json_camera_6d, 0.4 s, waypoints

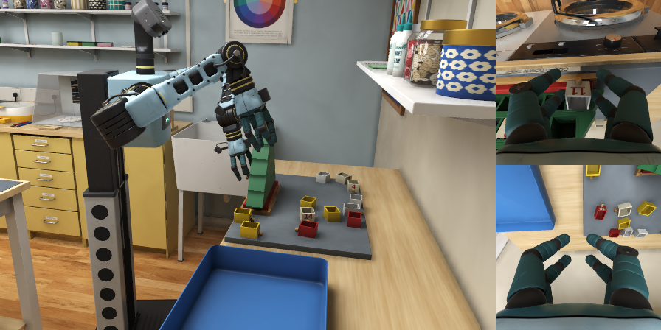R 43 -59 990, 38 91 17, 25 -28 93, 22, tips 18 -19 131, 19 20 131, -19 19 131, -19 -19 131. L -6 31 1471, 30 93 19, 28 -28 92, 48, tips 19 32 131, 19 -32 131, -19 -26 133, -19 25 133. Base. Camera 1417, 2 -95 -30
{"right": {"position": [0.043, -0.059, 0.990], "rotation": [-0.890, 0.313, 0.331, 0.246, -0.282, 0.928], "gripper": 0.022, "thumb": [0.018, -0.019, 0.131], "index": [0.019, 0.020, 0.131], "middle": [-0.019, 0.019, 0.131], "ring": [-0.019, -0.019, 0.131]}, "left": {"position": [-0.006, 0.031, 1.471], "rotation": [-0.910, 0.224, 0.348, 0.283, -0.276, 0.919], "gripper": 0.048, "thumb": [0.019, 0.032, 0.131], "index": [0.019, -0.032, 0.131], "middle": [-0.019, -0.026, 0.133], "ring": [-0.019, 0.025, 0.133]}, "base": [0.000, 0.000, 0.000]}

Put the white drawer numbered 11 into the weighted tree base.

{"right": {"position": [0.044, -0.059, 0.990], "rotation": [-0.891, 0.312, 0.330, 0.245, -0.281, 0.928], "gripper": 0.023, "thumb": [0.018, -0.019, 0.131], "index": [0.019, 0.019, 0.131], "middle": [-0.019, 0.019, 0.131], "ring": [-0.019, -0.020, 0.131]}, "left": {"position": [0.012, 0.027, 1.460], "rotation": [-0.956, 0.147, 0.255, 0.205, -0.287, 0.936], "gripper": 0.048, "thumb": [0.019, 0.032, 0.131], "index": [0.019, -0.034, 0.131], "middle": [-0.019, -0.012, 0.130], "ring": [-0.019, 0.012, 0.130]}, "base": [-0.001, 0.000, 0.000]}
